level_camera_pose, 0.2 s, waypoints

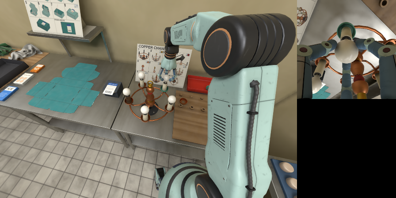R 114 481 518, 1 100 0, -9 0 -100, 39, tips 0 -28 146, 24 13 147, -24 14 147. Base. Head -4 54. Camera 1547, 0 81 59, 100 0 0
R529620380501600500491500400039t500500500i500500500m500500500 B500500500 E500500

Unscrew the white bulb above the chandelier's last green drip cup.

R529620380500600500443500418048t500496500i504502500m497502500
